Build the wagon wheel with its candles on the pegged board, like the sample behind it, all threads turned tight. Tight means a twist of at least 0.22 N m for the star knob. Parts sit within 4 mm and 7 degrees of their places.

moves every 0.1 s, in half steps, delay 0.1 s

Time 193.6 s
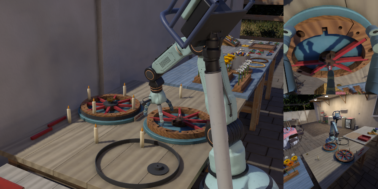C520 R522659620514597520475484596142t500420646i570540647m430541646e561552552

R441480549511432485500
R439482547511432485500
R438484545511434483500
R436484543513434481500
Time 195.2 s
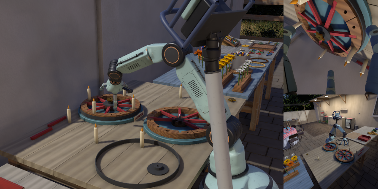C520 R460644649488575566424535446142t500420646i570540647m430541646e537566564

R414484499528442469500
R414484493528444467500
R414484491530446468500
R415484487532446468500
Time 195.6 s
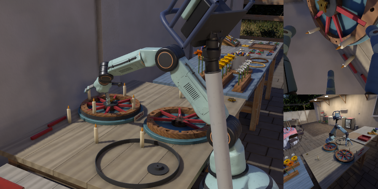C520 R439640649474565572469565430142t500420646i570540647m430541646e528574565

R415486483534446468500
R415488479536448468500
R415488475538450468500
R417488470540450466500
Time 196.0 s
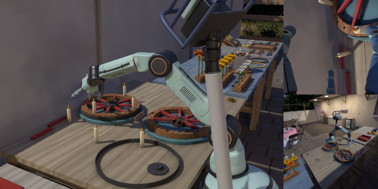C520 R420637645460554574513583446142t500420646i570540647m430541646e521580564

R418492466540452466500
R420496464542454468500
R420500460544454468500
R424504454546456468500
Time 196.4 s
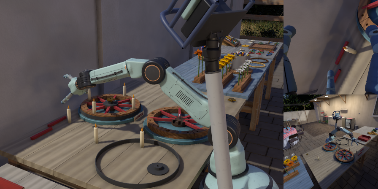C520 R402635637446544572549586484142t500420646i570540647m430541646e514587562

R425510450548458470500
R427522448550460471500
R429538444550462471500
R435556444548464472500
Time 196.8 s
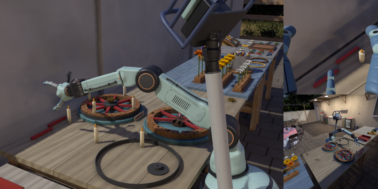C520 R385638625434533567566569531142t500420646i570540647m430541646e507597559

R443570449543468478500
R466572470527482487500
R489564489510494497500
R500538498
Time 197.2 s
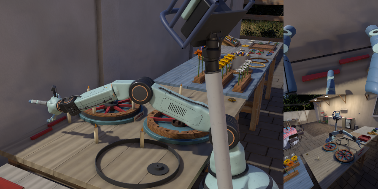C520 R375653616426526562566548558142t500420646i570540647m430541646e501608558

hold
hold
hold
R472510493
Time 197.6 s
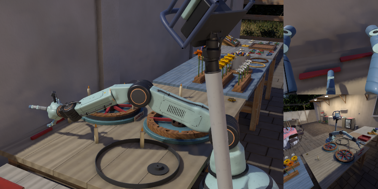C520 R376656616426526562565548558142t500420646i570540647m430541646e501609558

R447520485500498500500
R447528483
R462526490
R480518495
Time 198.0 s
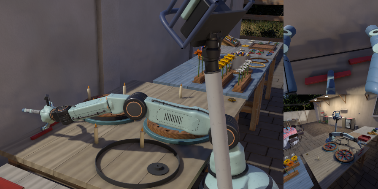C520 R366661613426526562565548558142t500420646i570540647m430541646e496627556

R492510498
hold
hold
hold
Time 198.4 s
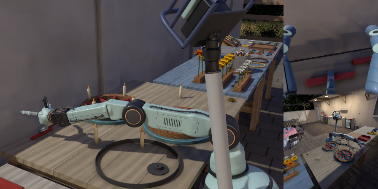C520 R365662613425526561565548559142t500420646i570540647m430541647e495631556

R500502500
R500504500m499500500
R500506500
Rm499500500
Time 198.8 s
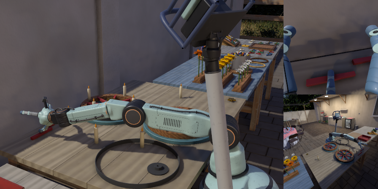C520 R365663613425526561565548559142t500420646i570540647m431540647e495631556

R504502498
R520502493m497501499
R541502486
R561500479m495503498
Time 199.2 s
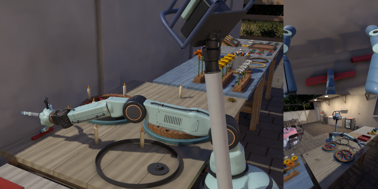C520 R369663612425525561565548559142t500420646i570540647m432538648e497620556

R571500474
R576502472m495504497
R577504474
R577504474m495504497
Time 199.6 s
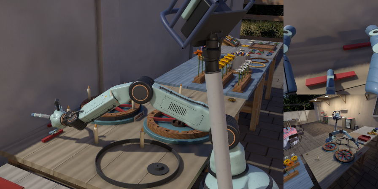C520 R385663606425525561564549559142t500420646i570540647m432539648e504599555

R577504474
R575504474
R575504476m494505497
R577504476m493505496
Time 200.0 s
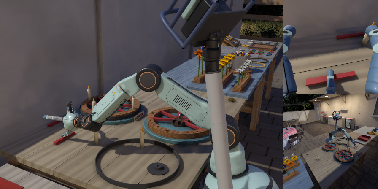C520 R400663601425525561564549559142t500420646i570540647m432539647e510589553

R575504476
R563504477
R549504483m492505496
R526504491m492506496
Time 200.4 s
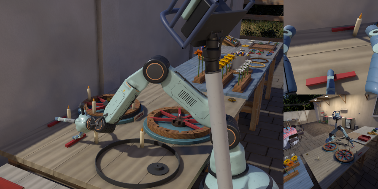C520 R416663595425525561564549559142t500420646i570540647m432539647e517579551

hold
Rm492506496
Rm491506496
R500500502t500507500i494497500m503499499
R502478506500502498500t500513500i489494500m509495500
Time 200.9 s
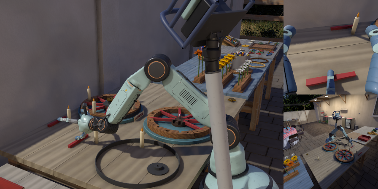C520 R417663595425525561564549559142t500420646i570540647m431540647e518578551

R503456518500508500500t500512500m510494500
R507454554502528502500t500509500i491495499m511494500
R515464589502548500500t500505500i490495500m510494500
R527472604498558498500t500504500i490494500m510494500
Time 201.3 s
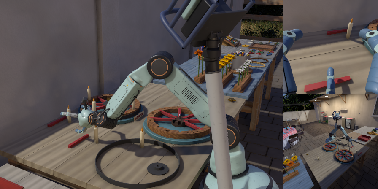C520 R419655603434525571572549550117t500434647i557533647m442533647e519577551

R541476600492564496500t500504500i489494500m511494500
R552490585482566491500t500506500i490494500m511494500
R557506565473564487500t500508500i490494500m510494500
R554520537463560486500t500509500i490494500m510494500
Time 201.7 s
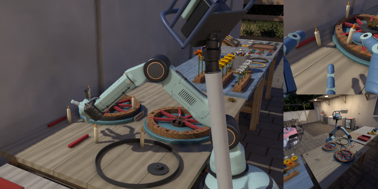C520 R429651624474534590588547508093t500440647i545526647m455526647e516581554

R546528508455552486500t500509500i490494500m510494500
R531532482445542487500t500508500i490494500m510494500
R512532459436532491500t500508500i490494500m510494500
R493530438432522496500t500511500i489494500m510494500
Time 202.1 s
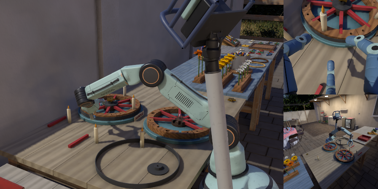C520 R438658624509566575587532462069t500451647i534519647m466520647e512588557

R478530425432512500500t500512500i495498500m504497500
R462528416430502506500t500512500i495497500m504497500
R449528409431494512500t500512500m503498500
R443530409435490517500t500502499i495497499m505497499
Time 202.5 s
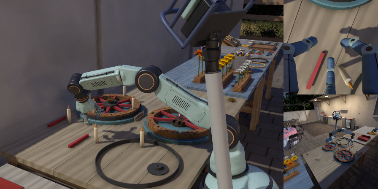C520 R433665606512594532584508446048t500465647i526515647m473515647e508596561

R446534421443488517500t500506498i489494496m512493496
R466546452465492512500t500503499i497498499m503498499
R487552481486496507500t500510498i493496497m507496497
R498534496t500498501i504502502m496503502
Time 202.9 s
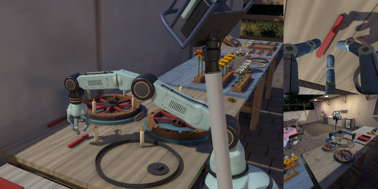C520 R424673591502600501587499450032t500471645i519511645m481511645e505603563

Rt500500501i505503502m495503502
hold
Ri504502501
R500504500
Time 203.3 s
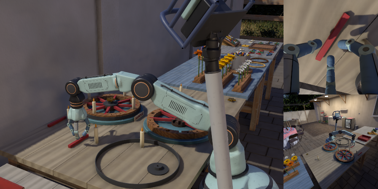C520 R423676591500600500587499451038t500472646i523513646m477513646e505603563

R500520502500502500500
R502534502
R502534502
R502526502
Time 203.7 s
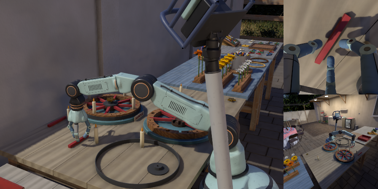C520 R424681591501600500587499450039t500472646i524514646m476514646e505604564

hold
R500504500
hold
hold
Rt500504500i496498500m504498500
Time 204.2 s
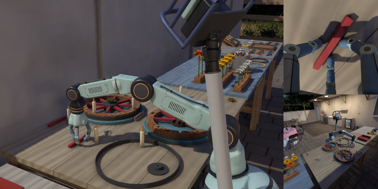C520 R424684591500600500587499450039t500472646i524514646m476514646e505605564

hold
Rt500504500i496498500m504498500
Rt500504500i496498500m504498500
Rt500504500i496498500m504498500
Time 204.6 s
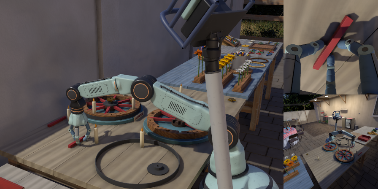C520 R424684591501600500587499450030t500477646i520512646m480511646e505605564

Rt500504500i496498500m504498500
Rt500504500i496498500m504498500
Rt500504500i496498500m504497500
Rt500504500i496498500m504497500
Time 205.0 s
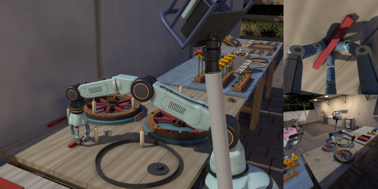C520 R424684591500600500587499450021t500481646i516510647m484509647e505605564

Rt500499500i500499500m504497500
Rt500503499i497498498m504498498
Rt500506497i493495496m507495496
Rt500510495i490494494m509494494
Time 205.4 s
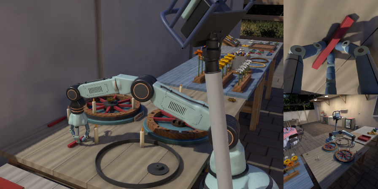C520 R424684591500600500587499450017t500481647i513509646m488508646e505605564

Ri492494496m507494496
R500494502500502500500t500509496m507494496
R506474506500506500500i496495498
R515456517500512498500
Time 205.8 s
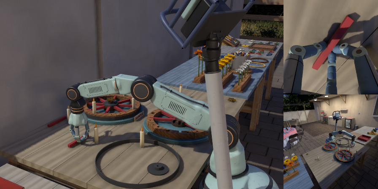C520 R424681592501600500586499448010t500482646i508508644m493507644e505603564

R538454542500522498500m502495498
R561462565500532498500
R576470576498540498500
R584480579498548498500
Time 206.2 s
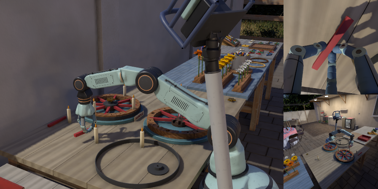C520 R436673604502600499572498431010t500482646i508507644m493507644e513594569

R588486575500554498500
R592486569500560496500
R593486561500564496500
R591486553500566496500
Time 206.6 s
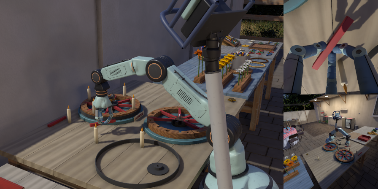C520 R456670619502600498535497406010t500482646i508507644m493507644e524583574

R592486545500566496500
R588488537502566494500
R589488529502568494500
R589488523500566494500
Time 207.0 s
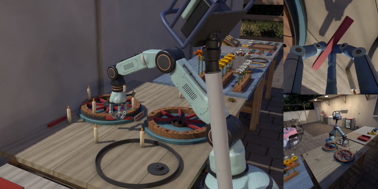C520 R475667627504600497485498401010t500482646i508507644m493507644e534574575

R591488517500566494500
R592488511502566494500
R592486505502566494500
R594486497502566494500
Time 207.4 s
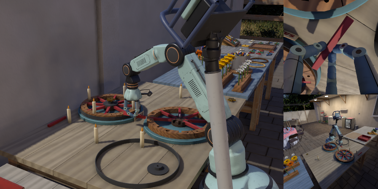C520 R495665630505600496439500421010t500482646i508507644m493507644e544566573

R601488491502568494500
R605488484502566494500
R607486476502564494500
R608486468502560492500
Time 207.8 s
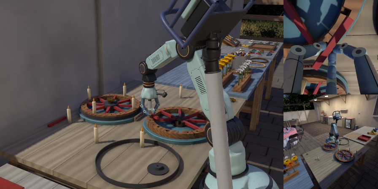C520 R518662627506600495409504460010t500482646i508507644m493507644e555557565

R608488462500554492500
R604492457500550494500
R599502453502542494500
R589516455502534494500
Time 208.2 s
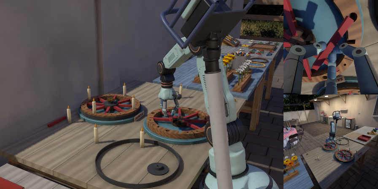C520 R541661618508600494400507497010t500482646i508507644m493507644e565551554

R560534467500522496500
R529542483500512498500
R510528495500506498500
hold
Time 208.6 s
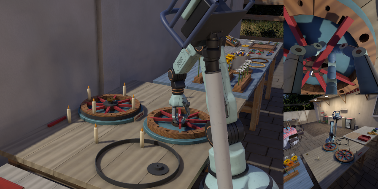C520 R550667613508599494401509509010t500482646i508507644m493507644e566551552

hold
hold
R500500502498498500500
R500504504496496504500
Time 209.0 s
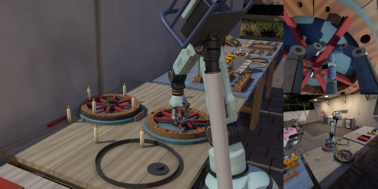C520 R550667613509599493401509508010t500482646i508507644m493507644e566551553

R502508504496496508500
R502510502
R502508500
R500506500
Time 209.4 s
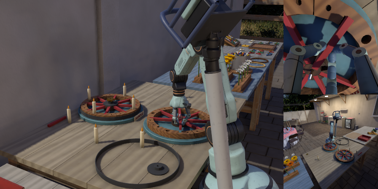C520 R550669613505599491400506506010t500482646i508507644m493507644e566551554

R498506500
R496506502
R496506502
R498506504
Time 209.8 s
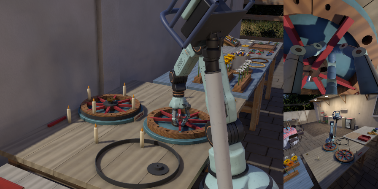C520 R549671614505599491400506506010t500482646i507508644m493507644e565552555

R500506504m503495497
R502506504
R504506502
R504506500
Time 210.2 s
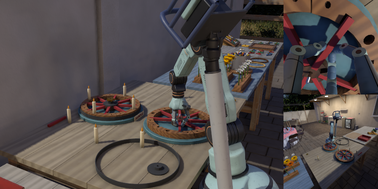C520 R549672614505599491400506506010t500482646i507508644m494507643e565552557

R504506500
R502510498504500500500
R500512498508500500500
R498510496510498499500
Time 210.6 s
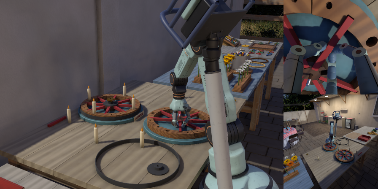C520 R550674614505600494400506507010t500482646i507508644m493508643e565552556

R498506498508498498500
R498504498504500500500
hold
hold
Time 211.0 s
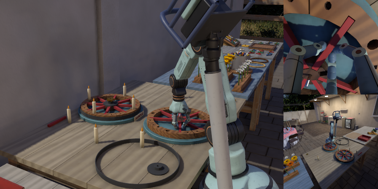C520 R550675614506600498400506506010t500482646i507508644m493508643e565551555

hold
Rt500505498i499497499m501497499
R502498500t500501500i499500500m501500500
Rt500498500i502501500m498501500
Rt500496500i504502500m496502500
R502500500t500490500i513505501m487505501
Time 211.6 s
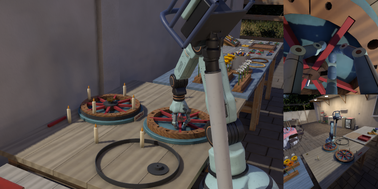C520 R550674614506600498400506506013t500480647i508509644m493509644e565551555

R500496502t500490500i515506502m484506502
R491478510502500500500t500495500i512504502m487504502
R479458521504500502500m493502502
R458452542508500504500i503500501
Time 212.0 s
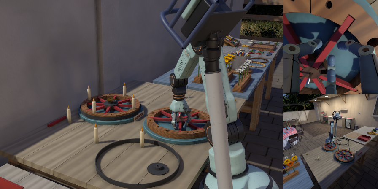C520 R549671615505600499400505506038t500471647i522514646m478514645e566551553

R439454561512498507500
R422462572514496509500
R414470574513496511500m499500500
R408476571513498513500
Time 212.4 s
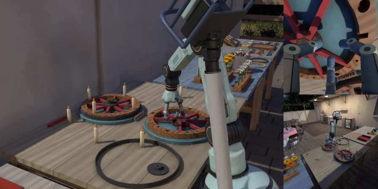C520 R534662629500600507400500505039t500472647i524514646m476514646e563553558

R404478567515498513500
R401478563515496513500
R399478559513496515500
R397478555513496517500
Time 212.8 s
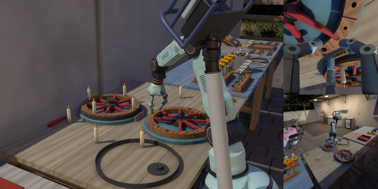C520 R513657643491598517400491502040t500472647i524514646m476514646e556557566

R395478551513496517500
R392478544513498517500
R388478540513498517500
R386478534511496517500
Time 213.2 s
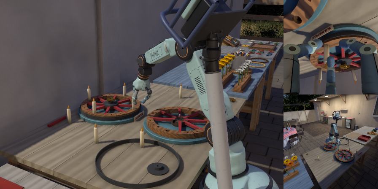C520 R489652654480595525402480499040t500472647i524514646m476514646e549563572

R386478528511496519500
R387478522511496519500
R385478518511496521500
R383478512509496520500
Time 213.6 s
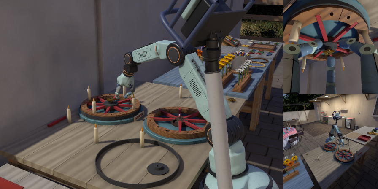C520 R464647659468589531405468494040t500472647i524514646m476514646e540571577

R384478506509496520500
R382478500509496522500
R380480492507496522500
R383486486507496522500
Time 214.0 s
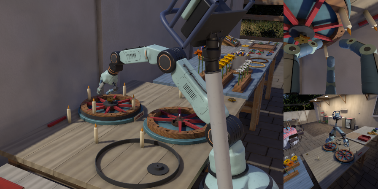C520 R439642660455582535411455489040t500472647i524514646m476514646e530581580

R383492480507496524500
R385504472505496524500
R390520468505496524500
R402546467503494522500
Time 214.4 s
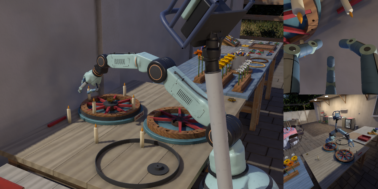C520 R413641655441572537420442485040t500472647i524514646m476514646e519594581

R420566468503496518500
R453572479501498512500
R482564493
R500536500
